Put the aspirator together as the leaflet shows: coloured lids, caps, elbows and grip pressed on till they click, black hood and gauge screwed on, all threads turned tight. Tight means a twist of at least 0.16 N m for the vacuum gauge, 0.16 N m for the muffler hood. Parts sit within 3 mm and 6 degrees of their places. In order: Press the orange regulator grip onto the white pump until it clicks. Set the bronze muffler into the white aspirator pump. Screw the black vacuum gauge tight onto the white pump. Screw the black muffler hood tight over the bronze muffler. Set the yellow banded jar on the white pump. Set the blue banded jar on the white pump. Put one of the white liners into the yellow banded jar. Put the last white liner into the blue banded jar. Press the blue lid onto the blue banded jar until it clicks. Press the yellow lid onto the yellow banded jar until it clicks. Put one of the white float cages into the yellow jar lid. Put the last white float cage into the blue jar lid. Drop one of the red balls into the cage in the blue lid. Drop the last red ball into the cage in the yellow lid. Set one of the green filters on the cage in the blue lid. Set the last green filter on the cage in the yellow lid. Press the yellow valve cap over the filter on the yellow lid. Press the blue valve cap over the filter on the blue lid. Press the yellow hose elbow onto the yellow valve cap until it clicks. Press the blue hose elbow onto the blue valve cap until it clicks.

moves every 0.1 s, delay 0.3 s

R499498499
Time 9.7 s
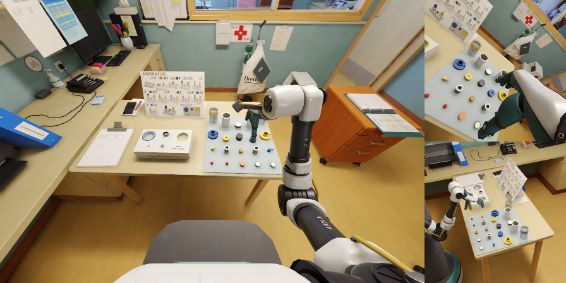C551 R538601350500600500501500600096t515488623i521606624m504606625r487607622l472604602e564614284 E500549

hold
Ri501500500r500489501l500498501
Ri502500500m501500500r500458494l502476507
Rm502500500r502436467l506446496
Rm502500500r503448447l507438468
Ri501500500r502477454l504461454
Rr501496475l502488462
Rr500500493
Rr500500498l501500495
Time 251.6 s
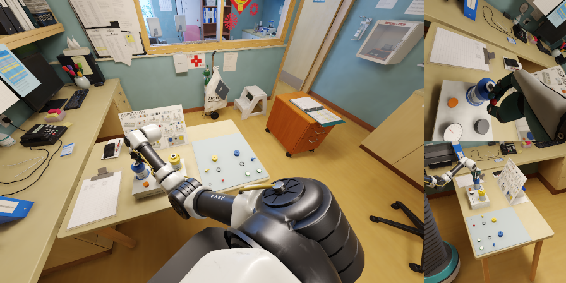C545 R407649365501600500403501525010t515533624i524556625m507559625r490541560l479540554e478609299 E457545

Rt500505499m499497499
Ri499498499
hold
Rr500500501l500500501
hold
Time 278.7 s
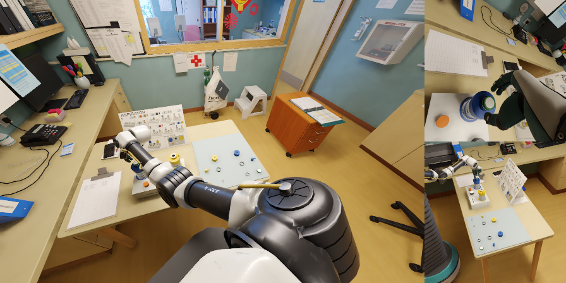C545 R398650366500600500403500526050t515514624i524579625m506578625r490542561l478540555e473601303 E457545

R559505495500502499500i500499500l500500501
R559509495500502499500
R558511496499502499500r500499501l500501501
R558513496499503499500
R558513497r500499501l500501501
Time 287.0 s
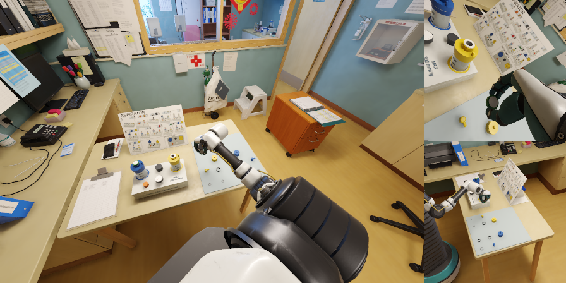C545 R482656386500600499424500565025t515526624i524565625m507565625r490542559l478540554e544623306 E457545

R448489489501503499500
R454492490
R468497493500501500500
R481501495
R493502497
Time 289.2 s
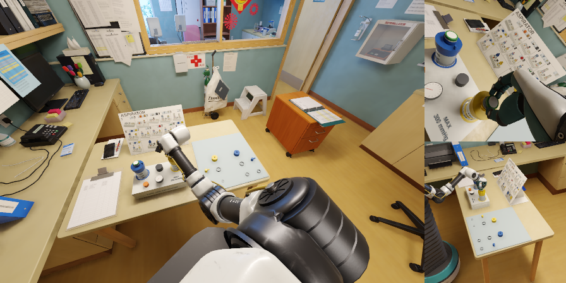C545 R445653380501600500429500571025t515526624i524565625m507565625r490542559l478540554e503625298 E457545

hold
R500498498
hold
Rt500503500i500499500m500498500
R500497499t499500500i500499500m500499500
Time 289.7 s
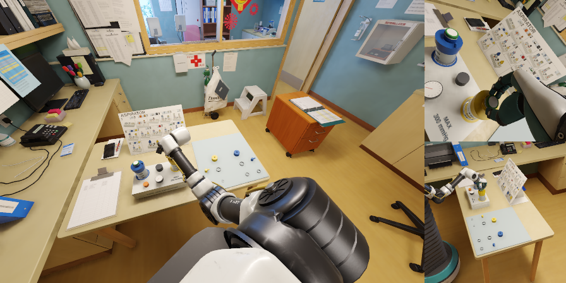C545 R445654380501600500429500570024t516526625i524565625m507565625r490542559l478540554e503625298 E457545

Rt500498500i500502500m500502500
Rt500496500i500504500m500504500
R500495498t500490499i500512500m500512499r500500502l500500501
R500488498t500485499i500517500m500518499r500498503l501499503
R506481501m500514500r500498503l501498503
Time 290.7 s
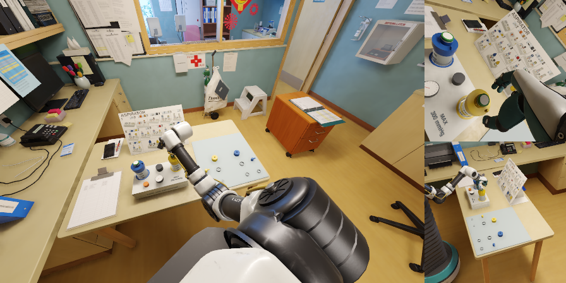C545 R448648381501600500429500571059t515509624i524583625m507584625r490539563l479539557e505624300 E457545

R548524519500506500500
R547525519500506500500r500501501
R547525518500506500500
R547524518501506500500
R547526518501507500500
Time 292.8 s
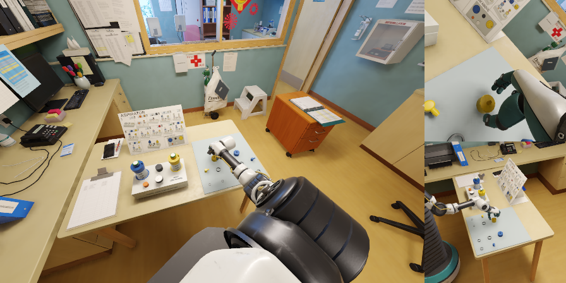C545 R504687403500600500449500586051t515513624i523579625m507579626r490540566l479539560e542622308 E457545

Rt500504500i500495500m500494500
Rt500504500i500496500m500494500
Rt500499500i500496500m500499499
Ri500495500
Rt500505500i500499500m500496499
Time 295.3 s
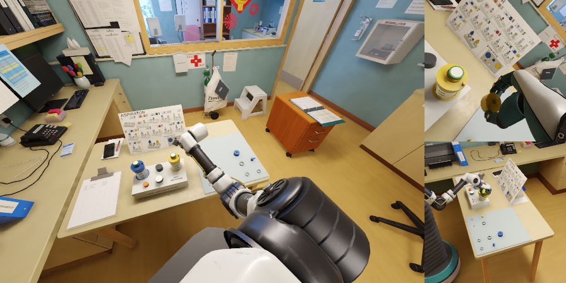C545 R466652388500600500449500586034t515520624i524569625m507569625r490542556l478541551e518627302 E457545

R473492487
R484499491
R493501495
hold
hold
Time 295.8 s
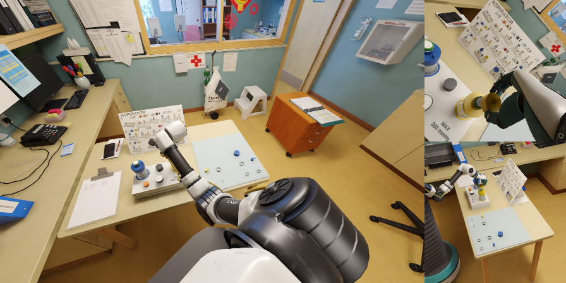C545 R447643380500600500449500586034t515520624i524569625m507569625r490543556l478541551e499624297 E457545

hold
R500501499
R500503500
R500507501
R500508501
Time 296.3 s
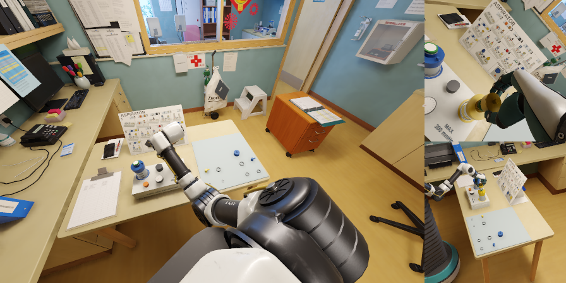C545 R445644379500600500449500586034t515520624i524569625m507569625r490543556l478541551e497623296 E457545

R500509500
R500507499
R500506499
R500506499
R500507499
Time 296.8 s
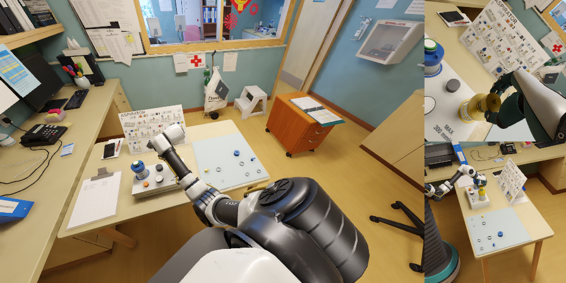C545 R445648380500600500449500586034t515520624i524569625m507569625r490543556l478541551e498624296 E457545

R500507499
R500506498
R500504499t502522495m499487495
hold
hold
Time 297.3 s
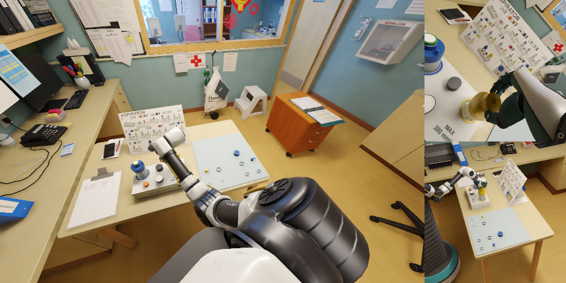C545 R445652380500600500449500586034t515520624i524569625m507569625r490543556l478541551e499624295 E457545

hold
hold
R500500498
R500503498t502532490i498486496m500483493
R500505498t503538486i498482494m500480491
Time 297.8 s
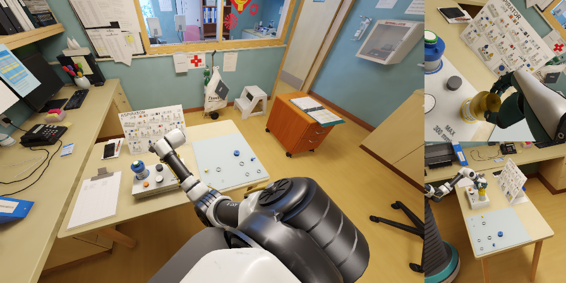C545 R445654380500600500449500586034t516520624i524569625m506569625r490543556l478541551e499625295 E457545

R500505499t503540485i497481494m499478490
R500506499m499478491
R500509499
R500511499
R500511498
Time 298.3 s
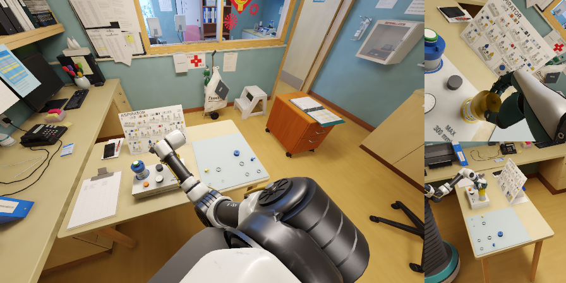C545 R444655380500600500449500586033t516520624i524568625m507568625r490543556l478541551e499625295 E457545

R500511498
hold
Rm498480492
hold
hold
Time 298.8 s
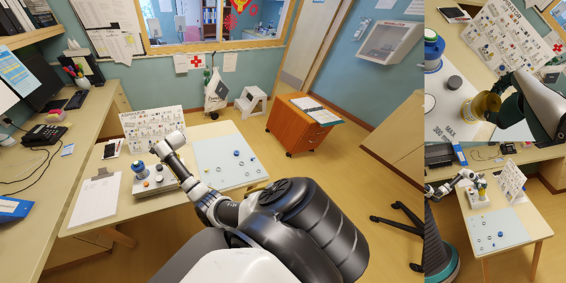C545 R444656381500600501449499586033t516519624i523568625m507568625r490543556l478541551e499625295 E457545

hold
R501508499t503536488i499484495m500482493
R501505499t503532490i499486496m500484494
R500500499t502530492i499487497m500485495
R500496499t502528492i498488497m500486495
R500493498t501527493m500486496
R500491498t501526493i498488497m500487495
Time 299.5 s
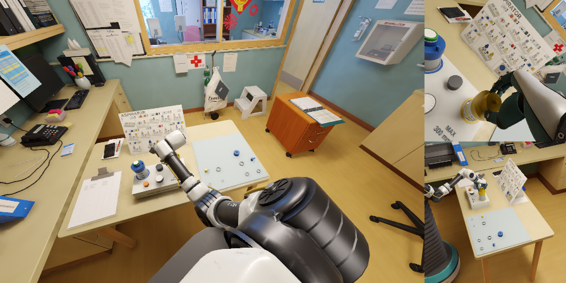C545 R444655381500600500449499586033t516520624i524568625m506568625r490543556l478541551e499625295 E457545

Rt501525494i499489497
Rt501524494m500487495
hold
R500497499
hold
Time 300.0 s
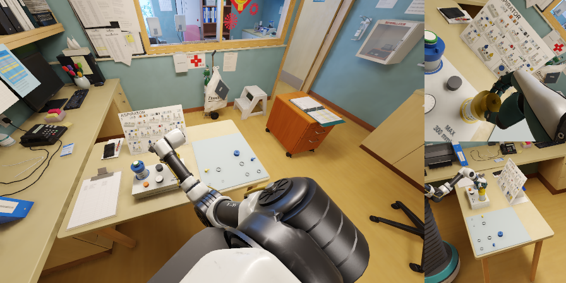C545 R445653380500600500449500586034t516519624i524568625m506568625r490543556l478541551e499625294 E457545

R500499499
R499503498
R499505497
R500504497
R500502498
hold
Rt502524495i498490498m500488496
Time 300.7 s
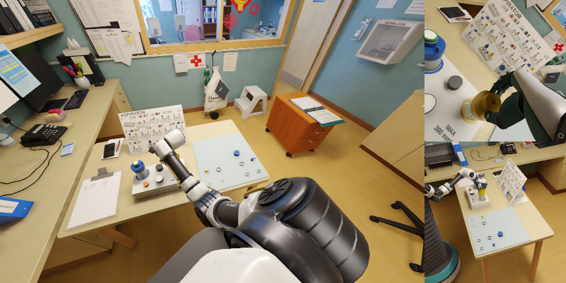C545 R444655380500600500449500586034t516519624i524568625m506568625r490543556l478541551e499625294 E457545

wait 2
R500500499t501512498i500495499m500494498
Rt500500499i501500500m499500500
Rt500498500i500502500m500502500
Rt500496500i500505500m500504500
Rt500492500i500512500m500513500r500499502l500499501
R500497498t500489500i500514500m500516500r500498505l501497503
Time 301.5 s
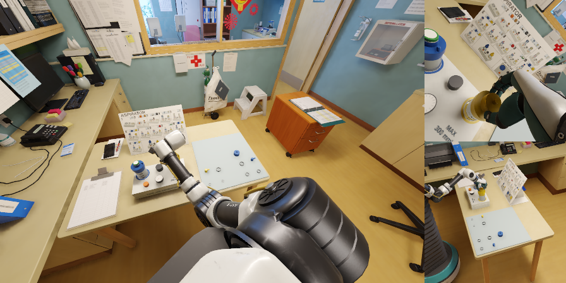C545 R444655380500600500449500586035t516518625i524568625m506568625r490543556l478541551e499625294 E457545

R500491498t499494500m500511500r500499504l500498505
R501484498t499499500r500498506l500499503
R503471500r500499505l500500502
R508463502500501500500l500501503
R524470508500503500500r500500502
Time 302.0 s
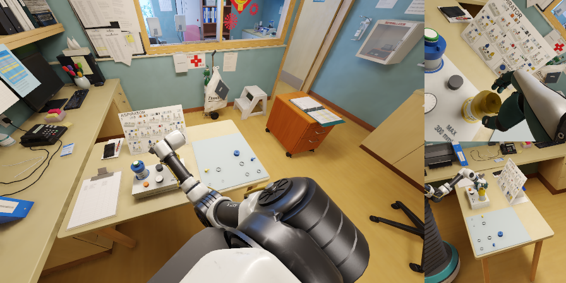C545 R444655380500600500449500586061t516507624i524583625m506584625r490542560l479539554e499625294 E457545

R541485514500506500500r500500502l500501503
R552501517500507500500
R553507518500507500500l501500501
R552513517500508500500
R550514517500508500500l501499500
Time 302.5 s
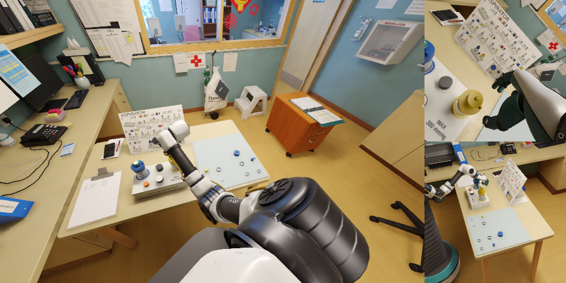C545 R454643383500600500453500588060t515509624i524584625m506584625r490540565l478540558e505625299 E457545

R550517517500508500500
R550516517500508500500
R550517517500508500500
R550517517500508500500
R550517517501508500500
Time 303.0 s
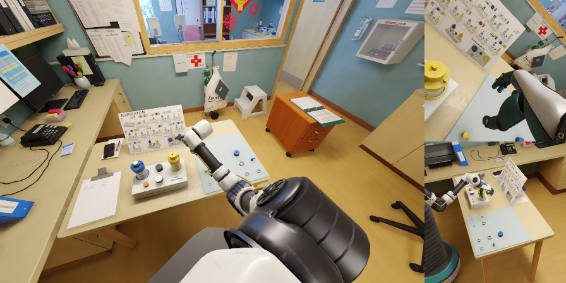C545 R479650392500600500465500594060t515509624i524584625m506584625r490540566l479539559e529626305 E457545

R550516517501508500500
R550517517500508500500
R550517517500508500500
R549518517500508500500
R549519517501508500500
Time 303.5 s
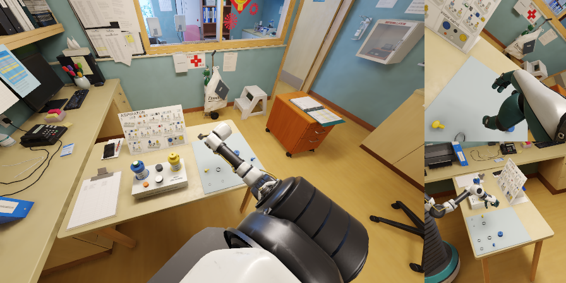C545 R505659401500600500478500598060t515509624i524584625m506584625r490540566l479539559e550620307 E457545

R548522517501507499500
R546524515500507499500
R539527513500507500500
R532529511501506500500
R519525506
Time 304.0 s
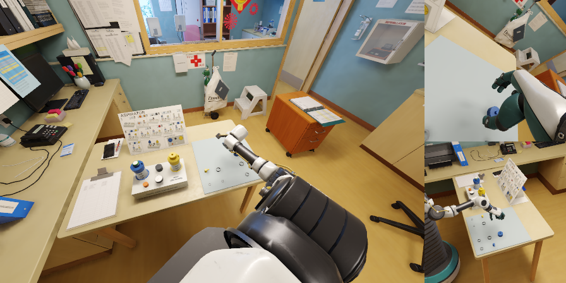C545 R530670410500600500492500600060t515509624i524584625m506584625r490540566l479539559e561614310 E457545

R508517502
R501507500
hold
R499498499
hold
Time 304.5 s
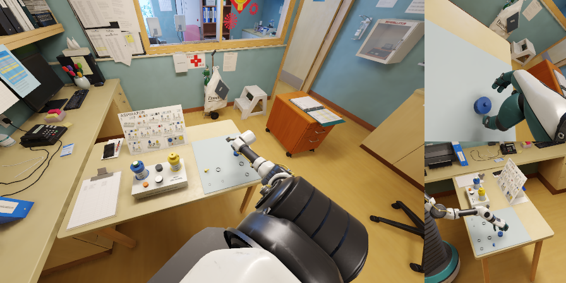C545 R544683414499600500499500600060t515509624i524584625m506584625r490540566l479539559e557614312 E457545

hold
R499504499t500505500i500495500m500495500
R499509499499500499500
R499515499t500505500i500495500m500495500
R498516499t500504500i500495500m500495500
R499516498500501500500t500504500i500495500m500495500
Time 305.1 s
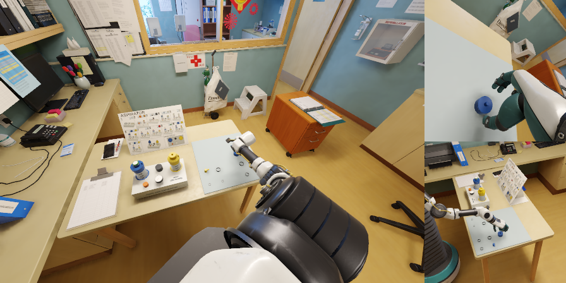C545 R544684415500600501499499600059t515510624i524583625m506583625r490540566l479539559e556614312 E457545

R499512499t500504500i500495500m500495500
R500507499t500504500i500495500m500495500
Rt500504500i500495500m500495500
Rt500504500i500495500m500495500
R499497498t500499500i500495500m500495500
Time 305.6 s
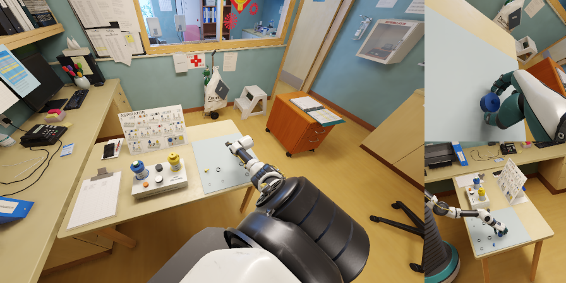C545 R544693414500600499500501600043t515517624i524575625m506575625r490540566l479539559e548616315 E457545

Rt500505499i499498499m500498499
Rt501515497i499495499m500495498r500500497l500500498
Rt502524495i499493498m500493497
Rt502523495i499491498m500491497r500500497l501500497
Ri499488497m500489496r500500497
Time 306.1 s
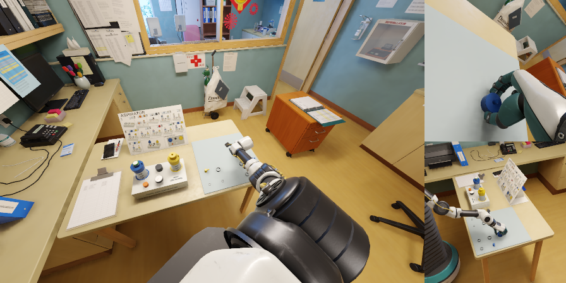C545 R544693414500600499500501600037t515517625i524570626m506570626r490540566l479539559e547616315 E457545

R499497499r500500497l501501498
R499491498r500500497l500500498
R498484498t501522495r500500497l500500498
R494472496500497500500
R485462494500495500500r500501497l500501498
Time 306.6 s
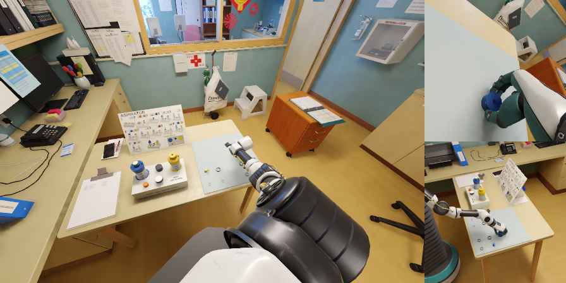C545 R544693414500600499500501600034t515521624i524570625m506570625r490540562l479539556e547616315 E457545

R473458489500491500500
R463460486500488500500
R457463484500487500500r499501498l500501499
R454466483499487501500
R452468483499486501500
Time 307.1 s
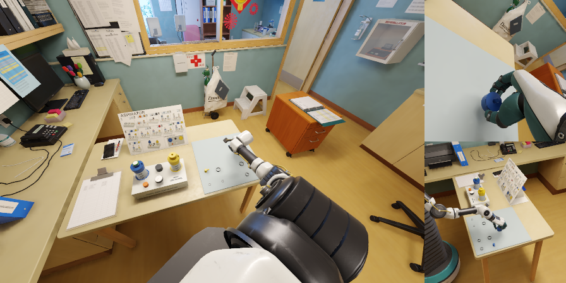C545 R538680413501600500493500600034t515521624i524570625m506570625r490541558l479540553e557615311 E457545

R452470483499486500500m500489497r500502499l500501499
R451471483500486500500
R451473483500487500500
R451474482500487500500
R449475482499486501500
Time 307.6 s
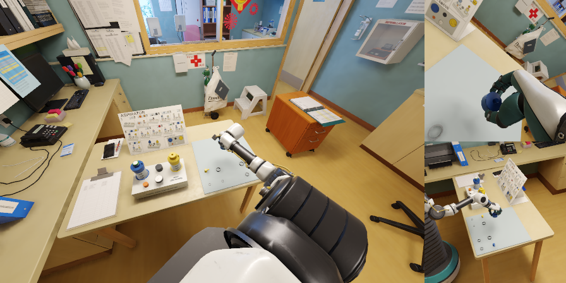C545 R516663405501600500471500596034t515521624i524570625m506570625r490542556l478541551e559615309 E457545

R449476482499486501500
R449478482500487500500
R449479482500487500500
R448481481500487500500
R448483482500487500500
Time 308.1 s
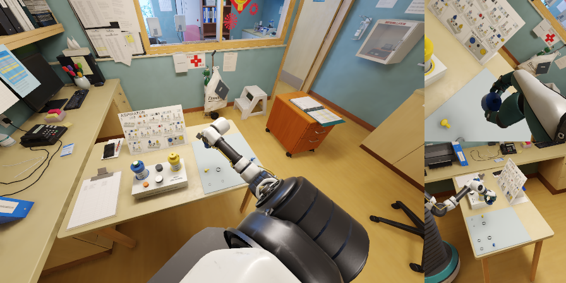C545 R491651397500600500449500586034t515521624i524570625m506570625r490543556l478542551e545620310 E457545

R447485481500487500500
R447486481500486500500
R447488480500486500500
R446490480500487501500
R447493480500487501500
